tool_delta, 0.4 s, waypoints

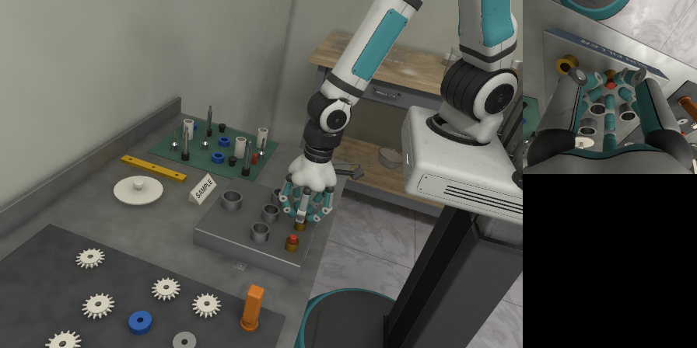R 175 544 695, 0 100 -2, -79 -2 -62, 28, tips 0 -22 146, 21 -7 146, 13 18 146, -13 18 147, -21 -7 146. Base. Camera 638, 8 54 84, 99 -15 0

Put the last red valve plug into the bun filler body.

R430473478500500499493t500503499i496501498m498496498r503496497l504502499
